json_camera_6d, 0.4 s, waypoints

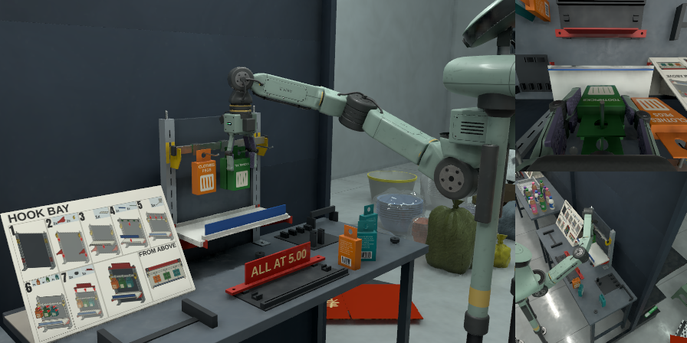R -50 -23 1509, -1 98 19, -73 13 -68, 65. Base. Camera 575, 0 -98 -19
{"arm": {"position": [-0.050, -0.023, 1.509], "rotation": [0.687, 0.142, -0.712, -0.726, 0.127, -0.676], "gripper": 0.065}, "base": [0.000, 0.000, 0.000]}

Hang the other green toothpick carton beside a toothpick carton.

{"arm": {"position": [-0.052, -0.023, 1.510], "rotation": [0.687, 0.146, -0.712, -0.727, 0.127, -0.675], "gripper": 0.061}, "base": [0.000, 0.000, 0.000]}
